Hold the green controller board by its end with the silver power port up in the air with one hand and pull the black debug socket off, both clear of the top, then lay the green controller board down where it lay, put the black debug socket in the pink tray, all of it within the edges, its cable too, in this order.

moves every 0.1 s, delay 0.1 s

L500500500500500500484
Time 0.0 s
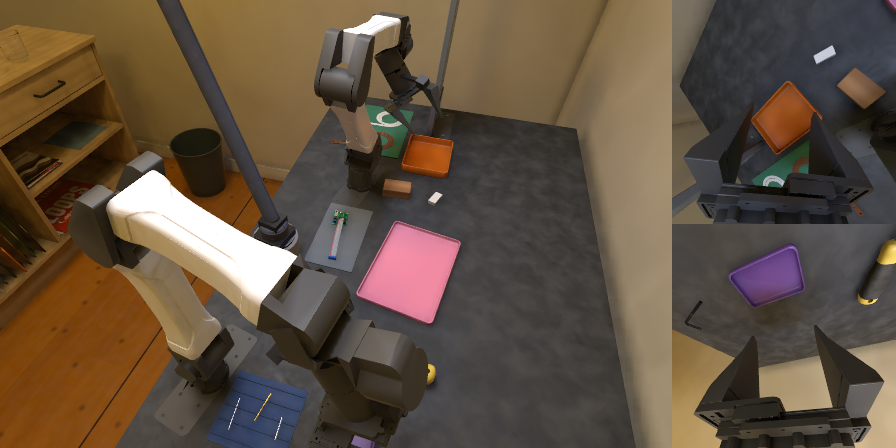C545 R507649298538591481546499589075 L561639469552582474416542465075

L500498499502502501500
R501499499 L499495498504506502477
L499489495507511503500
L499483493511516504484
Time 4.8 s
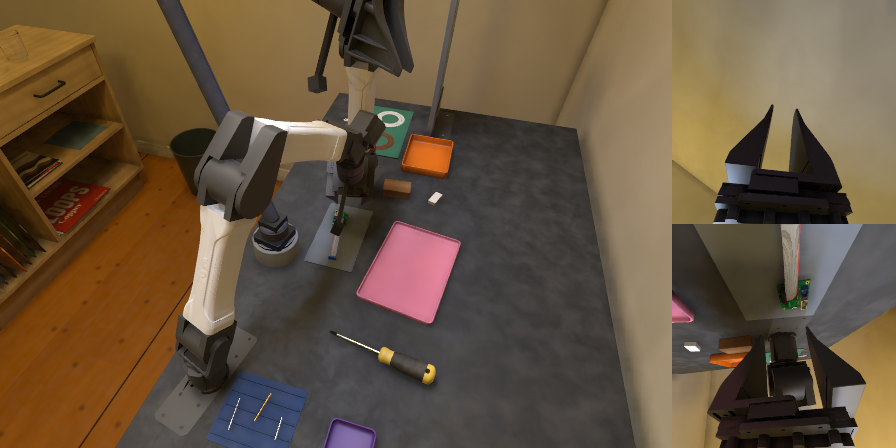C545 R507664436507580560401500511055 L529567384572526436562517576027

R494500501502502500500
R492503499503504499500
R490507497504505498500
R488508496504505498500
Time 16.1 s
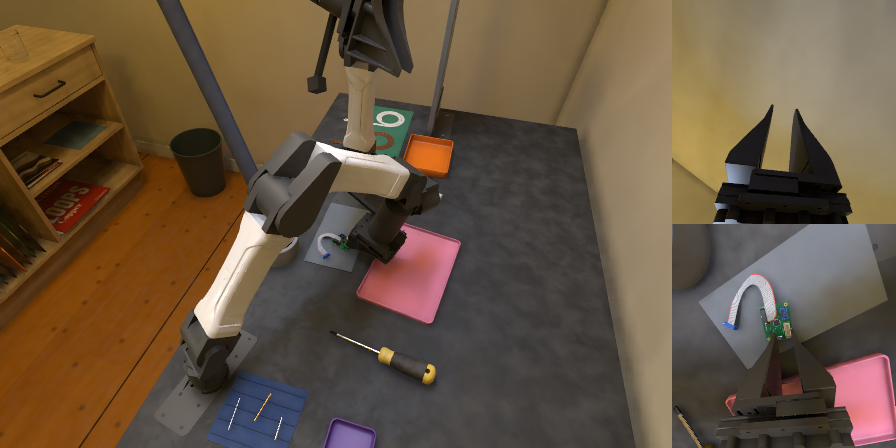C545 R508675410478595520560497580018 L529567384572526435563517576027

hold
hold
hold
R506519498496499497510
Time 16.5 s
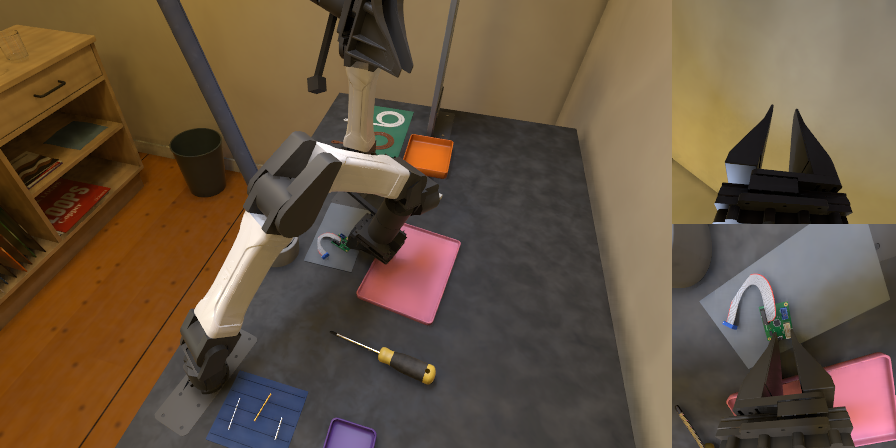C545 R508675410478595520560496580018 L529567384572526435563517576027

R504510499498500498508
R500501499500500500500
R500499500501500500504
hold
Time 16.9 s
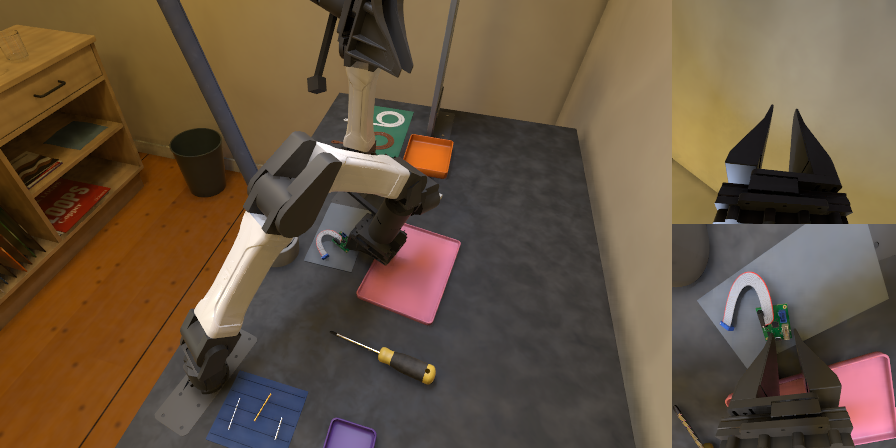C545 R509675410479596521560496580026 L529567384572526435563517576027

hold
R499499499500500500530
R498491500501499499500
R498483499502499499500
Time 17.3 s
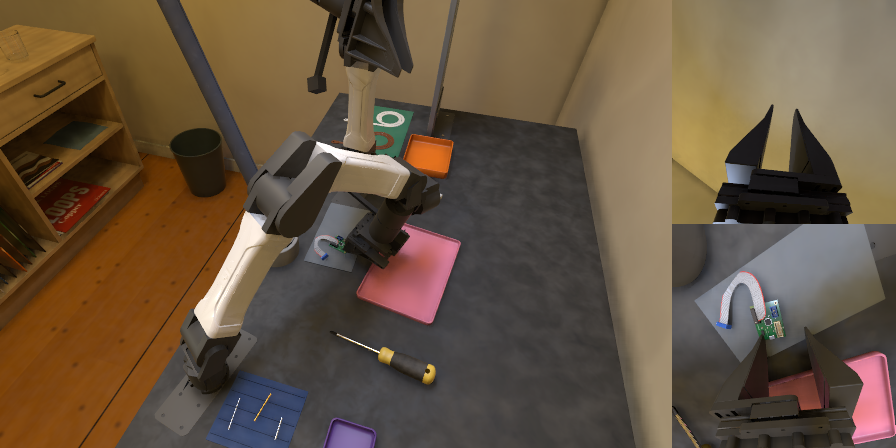C545 R509675411479595522560495580060 L529567384572526435563517576027

R497479498
R497478496503499500500
R493480493502498502500
R490484491502498503500
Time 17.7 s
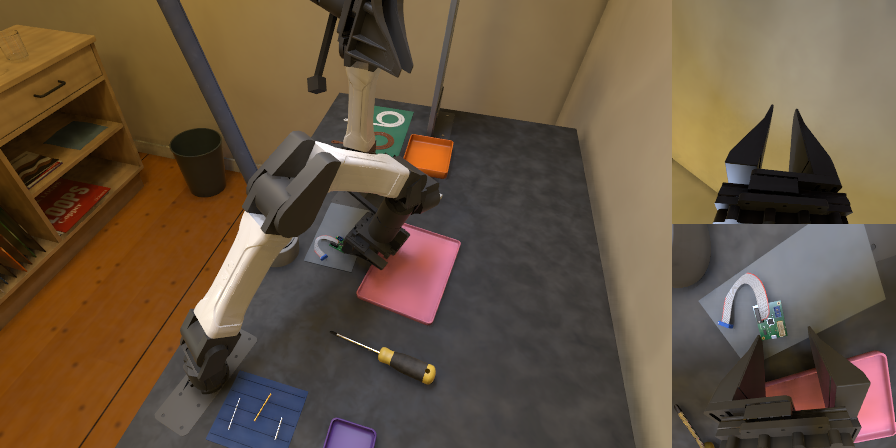C545 R509673410479595521560495580060 L529567384572526435563517576027

R489488491
R491491492501499503500
hold
hold
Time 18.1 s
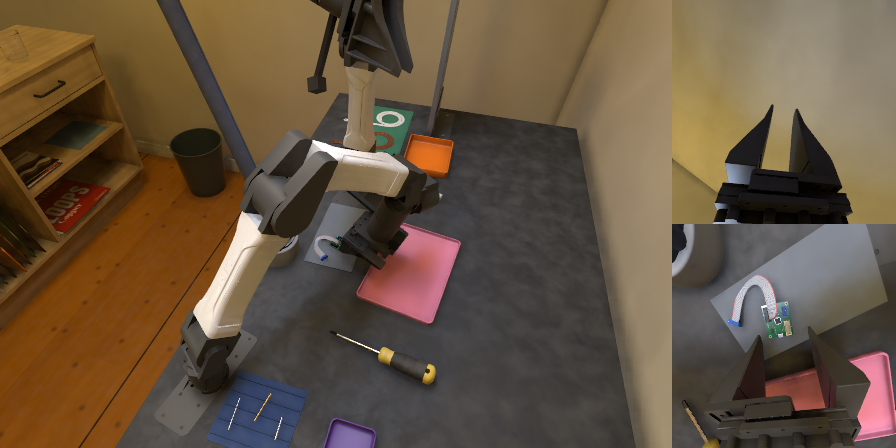C545 R507672408477595521559497581060 L529567384572526435563517576027

R500493500504500499500
R504495502505501497500
R505498502505503497500
R504501501504504498500
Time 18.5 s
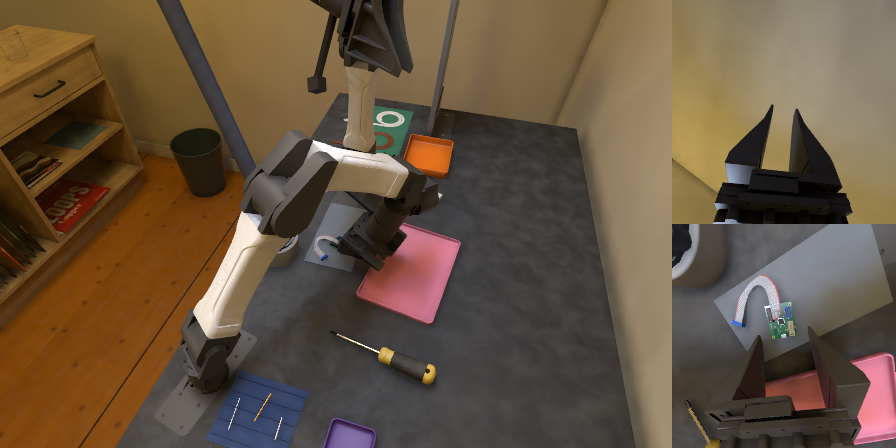C545 R507672408476595521559497580060 L529567384572526435563517576027

R500509501502504500500
R496516500500504502500
R495519499498503503500
R496521497496502502500
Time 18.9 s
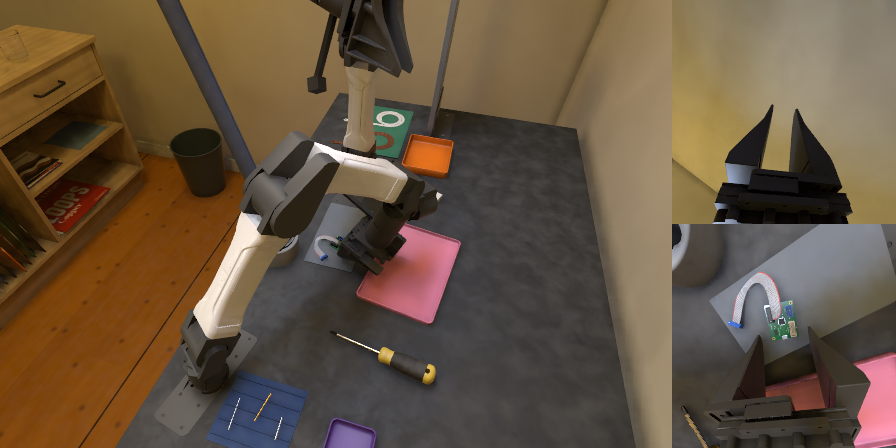C545 R506675407477595522561497579060 L529567384572526435563517576027

R498522495495501501500
R499525493494501500500
R500525492493501500500
L501497501499499499500
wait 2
R500524492494500500460
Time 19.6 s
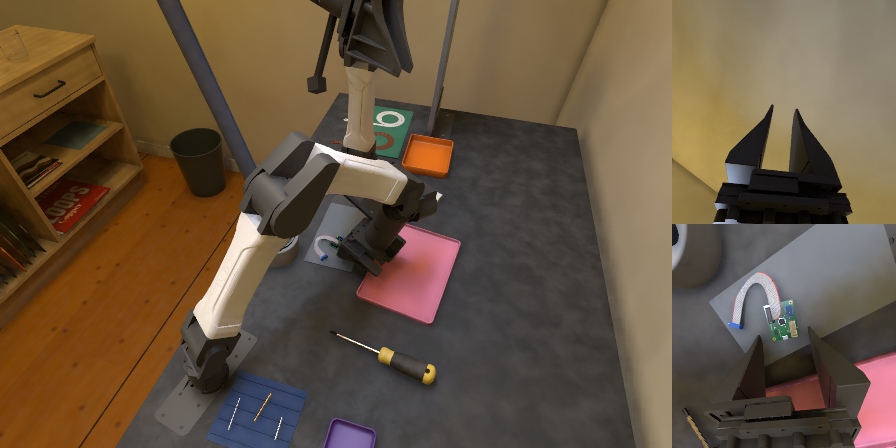C545 R506676408476595521561498579060 L529567384572526435563517576027

R500524492494500500460
R500524493494500500460
R500524494494500500490
R500524494494500500490
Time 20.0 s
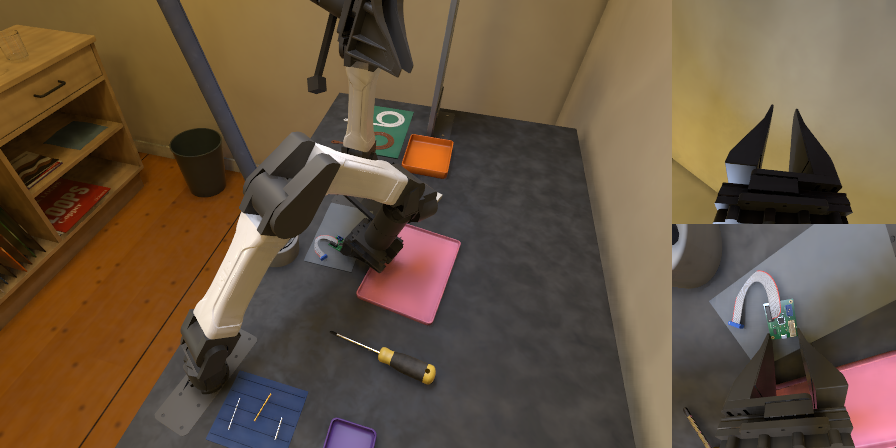C545 R506676407476595521562498579034 L529567384572526435563517576027

R500524494494500500490
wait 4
R501513496497500499510
R503503498499500498500
R504495503502500497500
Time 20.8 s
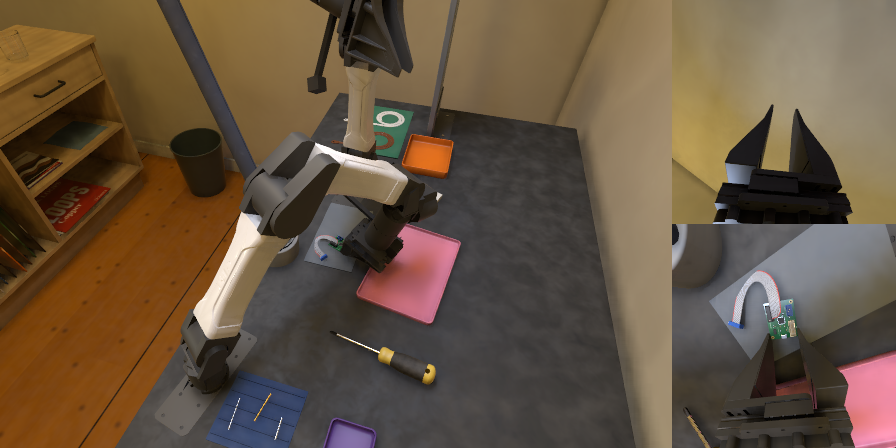C545 R506676407476595520561499579042 L529567384572526435563517576027

R503489507504499496500
R501488509504498495500
R498490510504497496500
R497499508502497498500
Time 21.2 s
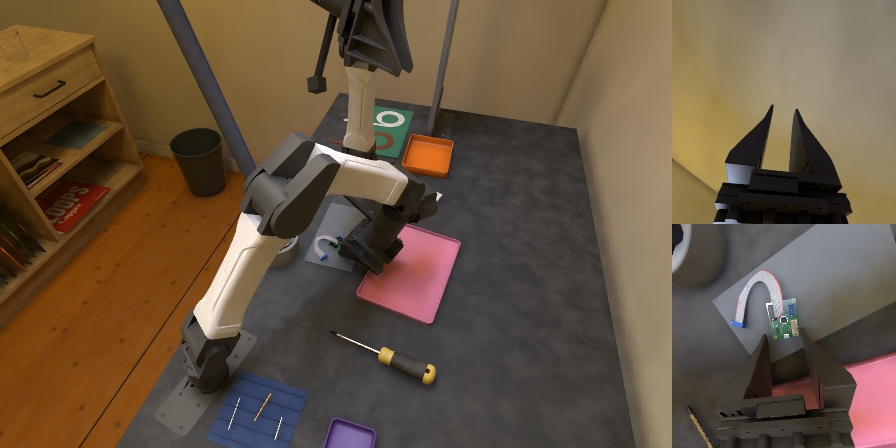C545 R506675407475595521562499579044 L529567384572526435563517576027

R496508504500498500500
R498514499497499500500
R500518494495499500500
R500518493
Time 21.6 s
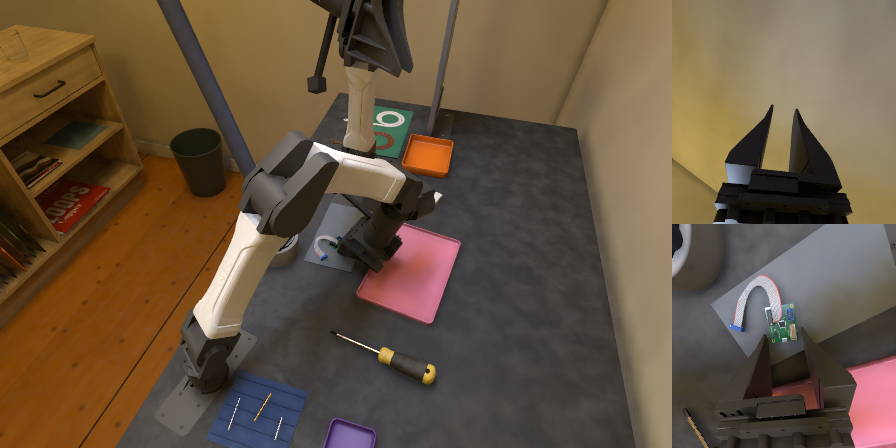C545 R505675408476595521560497580044 L529567384572526435563517576027

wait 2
R499517493495499500460
R499517494495499500460
R499517494495499500466
hold
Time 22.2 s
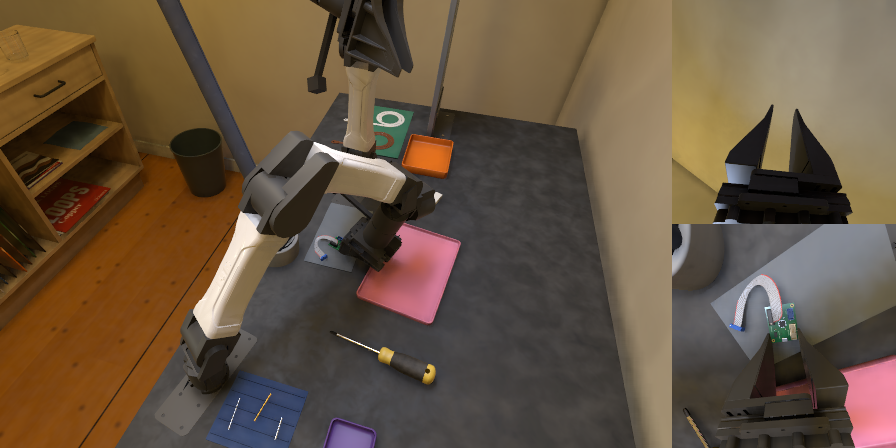C545 R505676408476595521560498580034 L529567384572526435563517576027

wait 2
R501497497499500499500 L499501496500500499500
R502478499502502498500 L497505493501500498500
R504462495503505499500 L497505492
R506449489504510500500 L497506492502500498500
R504440479504516503500 L498503494
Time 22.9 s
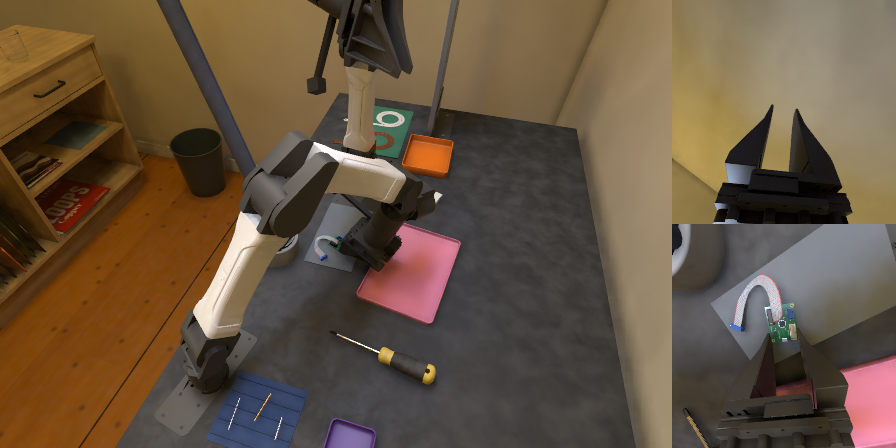C545 R505675407476595521561498579034 L529567383572526435563516576027

R504438469505522505500
R508446463507527505500
R511459460508529505500 L499502496
R508472458508531507500 L497509495503499499500
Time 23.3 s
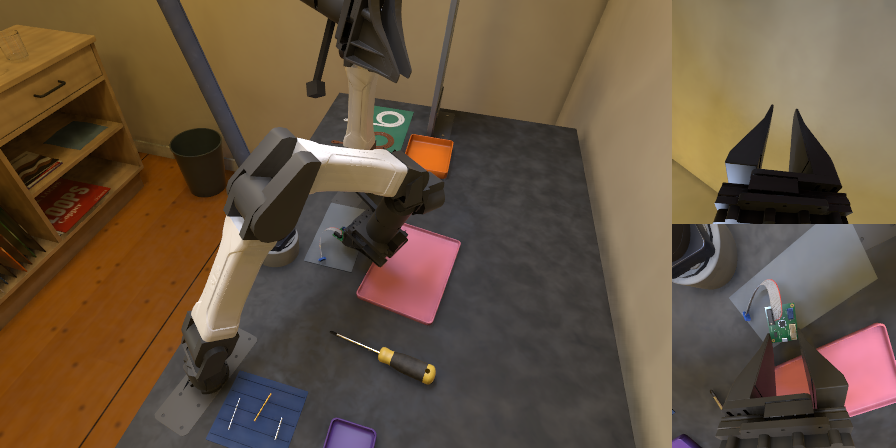C545 R508662402480594527571495571034 L528568382572526436563515576027

R508481459508531508500 L494519492505498500500
R507483460508531508500 L489535481509497500500
R508482460509531507500 L483551470513496500500
R508480461509531506500 L478565462516495499500
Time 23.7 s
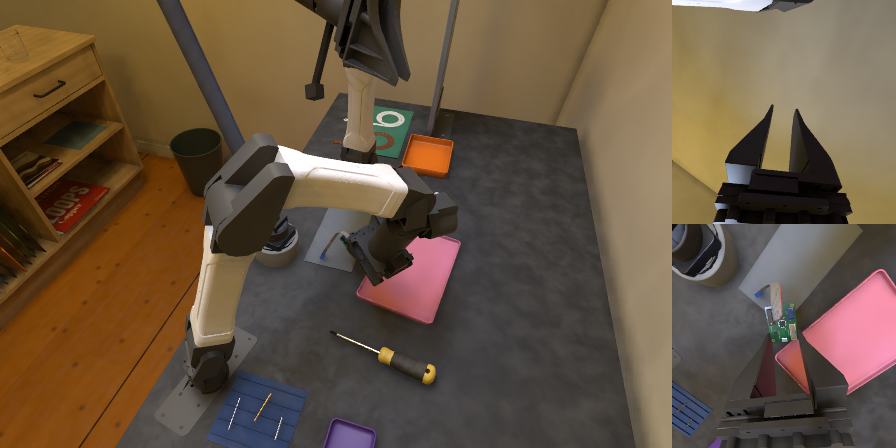C545 R511656389482592536587497550034 L527569381572526436563514577027

R507478460509531507500 L475576458518494498500
R503479460508531509500 L474583459518494498500
R499479460508531511500 L474585464517494497500
R498481461508531512500 L474584470516494497500
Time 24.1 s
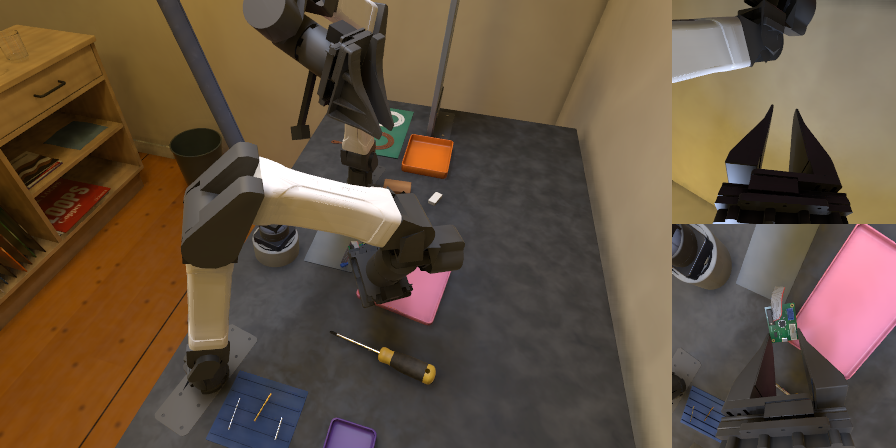C545 R513653377489589545597500525034 L522584371575532443560503580027

R499482461508532512500 L473582474515494496500
R501483460509532511500 L472583477514494495500
R504483459509532510500 L473585479513494494500
R505484459509531509500 L477584482511494494500
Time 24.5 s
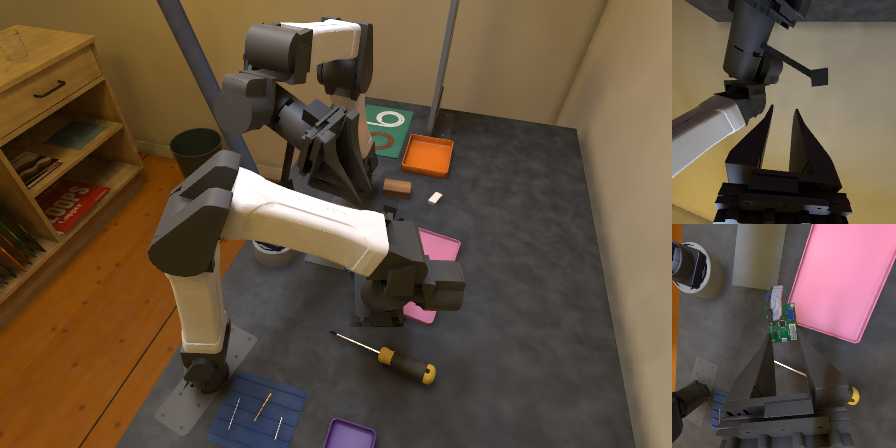C545 R515649365495586551600507498034 L515605362579537451556489582027

R505484459509531509500 L483579484508494494500
R506483460509530508500 L499563486505494495500
R506481463508529507500 L514545487
R507480469507525505500 L521526489
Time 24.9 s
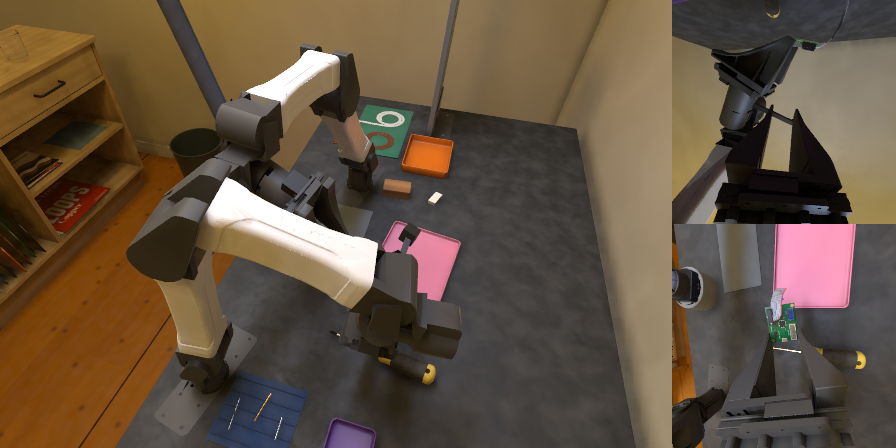C545 R517646353504583556595514472034 L509626357582539458552478582027

R507480478506520503500 L522512489497497499500
R505483487 L520501490495498500500
R504485494
hold
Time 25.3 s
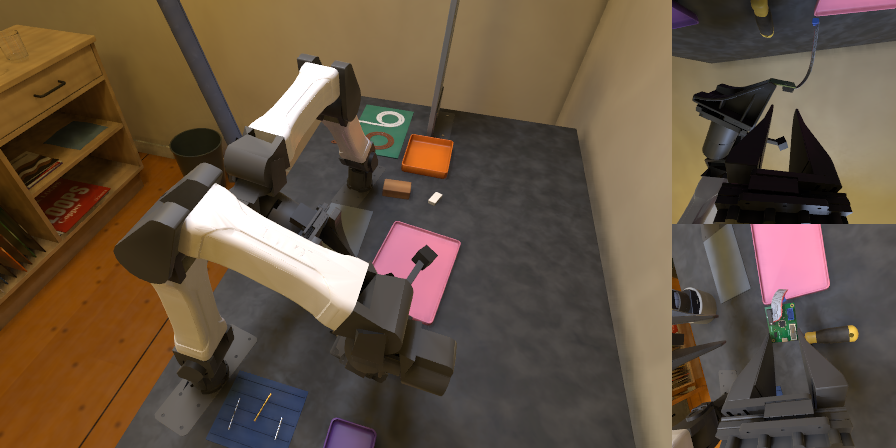C545 R519644344511581557587519455034 L514636355584539463549474583027

hold
L503489499
hold
hold
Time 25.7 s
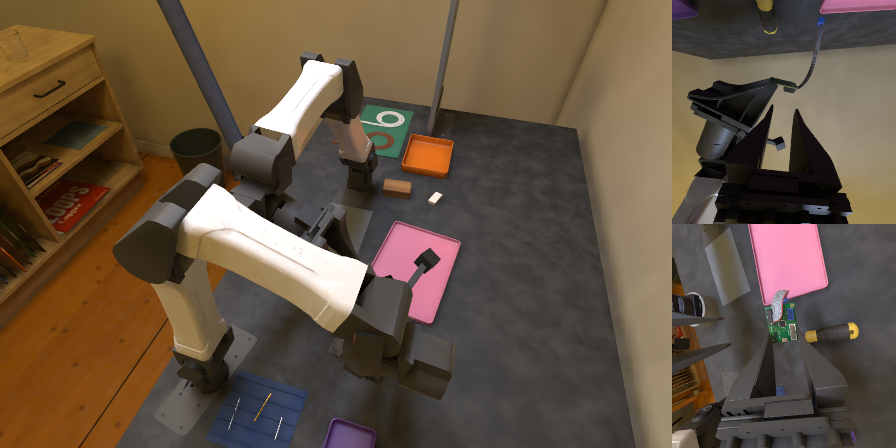C545 R519643344512581558586521453034 L514635354584539461549477584027

hold
R505491499501501497500 L505495500499501500500
R506493499500501497500 L507498500500501502500
L513500498501502502500
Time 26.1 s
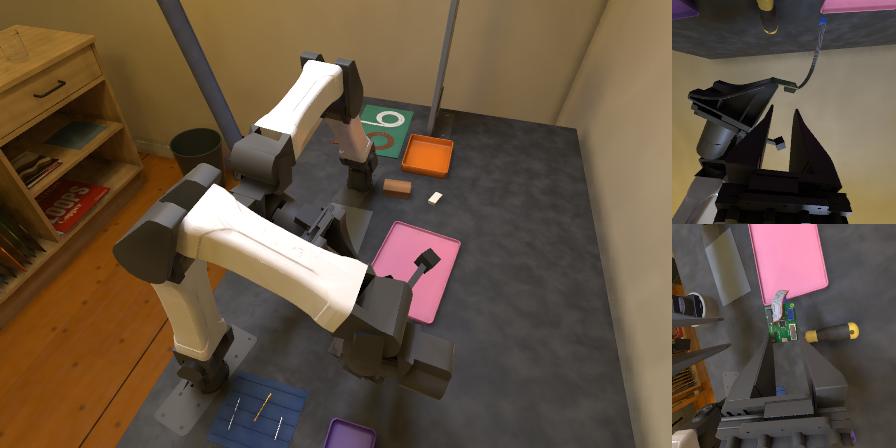C545 R519643344512581558586521453034 L514635353584539461549477584027

L520500495502502503500
L525500492502503503500
L528499490503504503500
R505493499500501497500 L527499489502505503500
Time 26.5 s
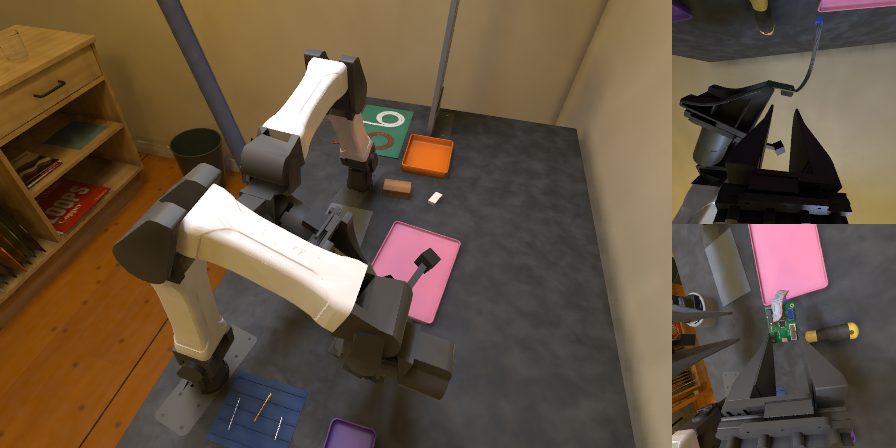C545 R519643344512581558586521453034 L518636353584540462550475583027

L523499488502505503500
L518499488
L513499488
L508500490499504502500
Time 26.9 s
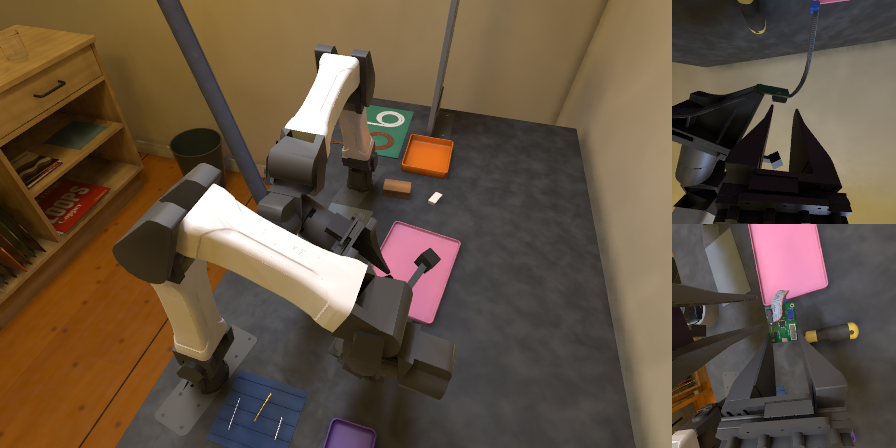C545 R519643344512581558586521453034 L526638352583542463551472581027

L505500493
L503498496
hold
hold
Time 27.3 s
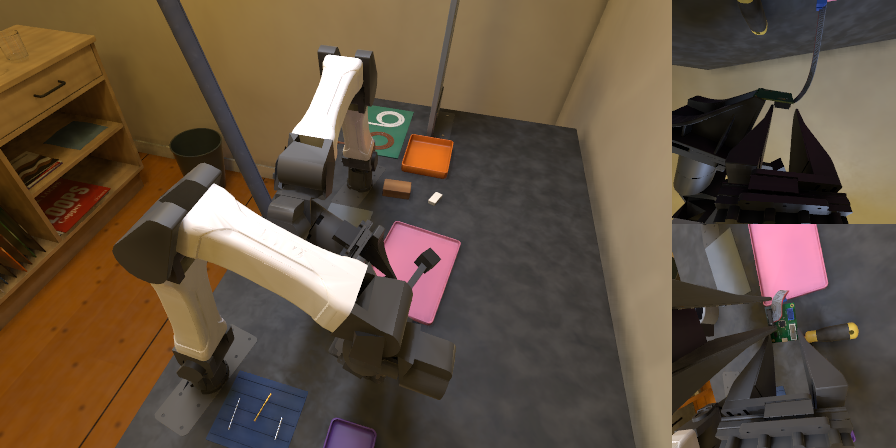C545 R519643344512581558586521453034 L528639349582543461553471580027

hold
L500496500
L499497500499501502500
L499498501
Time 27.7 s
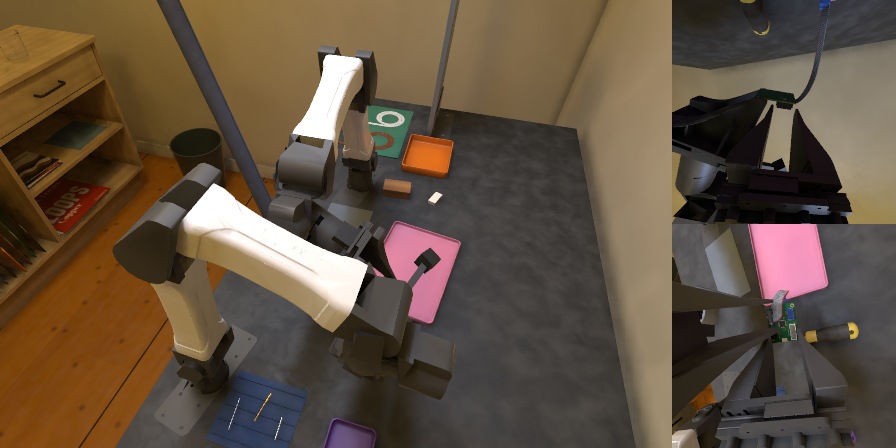C545 R519643344512581558586521453034 L527639349581543460553472580027

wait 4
L499499500499501503500
L498500500
hold
L498500500499501503500
hold
hold
hold
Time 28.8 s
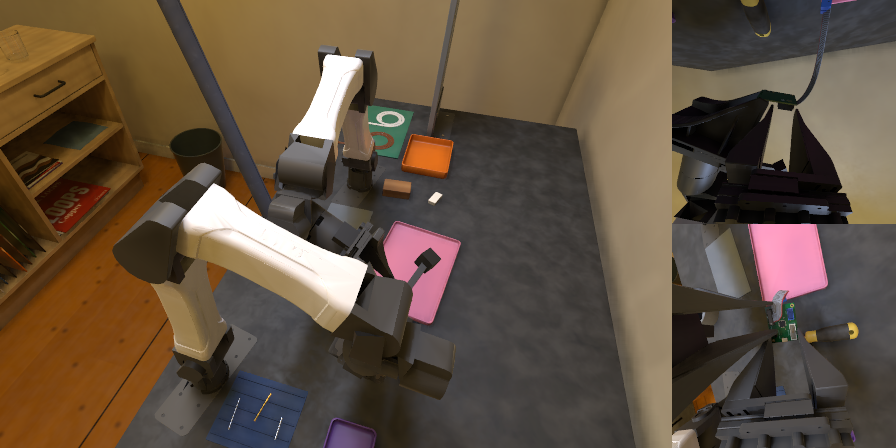C545 R519643344512581558586521453034 L527640349581544460554472579027

L499498501499501502490
hold
L500497501499500501500
hold
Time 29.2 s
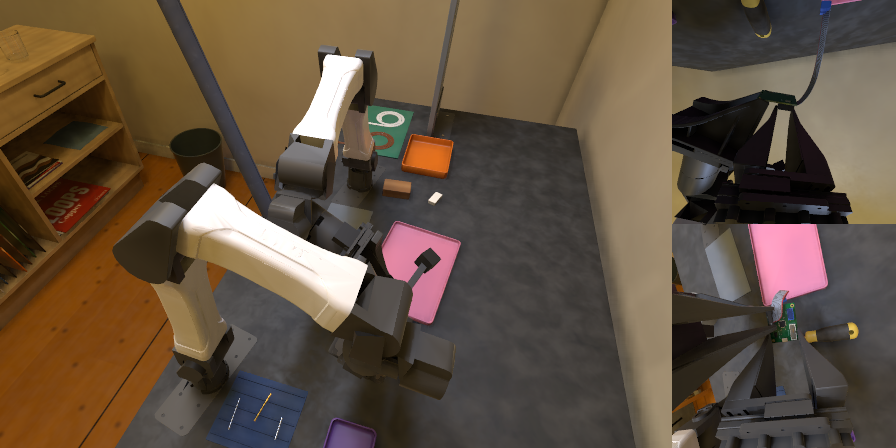C545 R519643344512581558586521453034 L527640349580544460554472579017

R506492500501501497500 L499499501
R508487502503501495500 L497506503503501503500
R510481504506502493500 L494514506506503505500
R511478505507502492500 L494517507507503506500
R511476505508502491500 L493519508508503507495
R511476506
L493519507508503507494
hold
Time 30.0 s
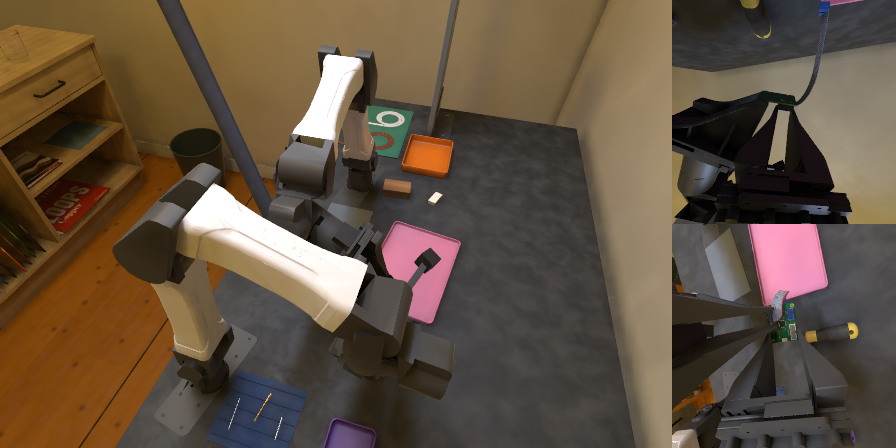C545 R519643344512581558586520453034 L527640349580545460555472579016

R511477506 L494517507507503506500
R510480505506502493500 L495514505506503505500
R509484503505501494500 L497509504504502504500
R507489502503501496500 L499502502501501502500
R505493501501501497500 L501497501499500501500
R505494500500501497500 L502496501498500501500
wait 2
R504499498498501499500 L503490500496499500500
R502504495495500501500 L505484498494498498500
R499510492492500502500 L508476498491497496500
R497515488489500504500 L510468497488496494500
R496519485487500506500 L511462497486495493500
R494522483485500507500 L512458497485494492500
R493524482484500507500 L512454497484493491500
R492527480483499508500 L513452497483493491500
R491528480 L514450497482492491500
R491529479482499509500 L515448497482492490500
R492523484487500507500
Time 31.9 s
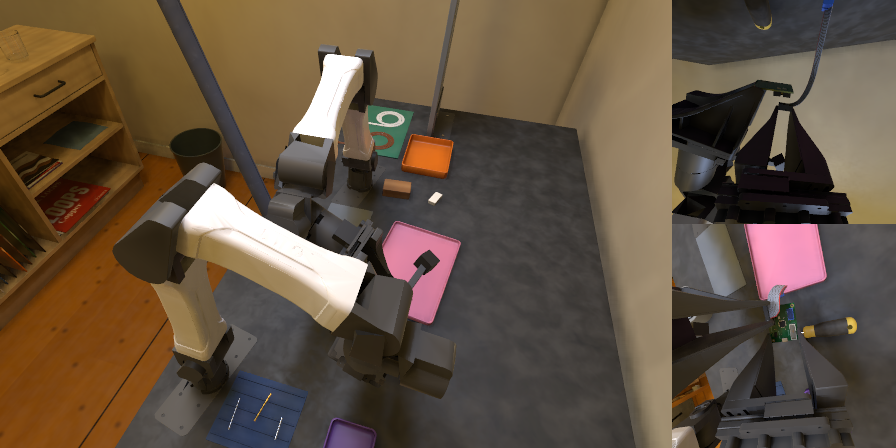C545 R518646342509586551586519452034 L528636348583539459552475582016

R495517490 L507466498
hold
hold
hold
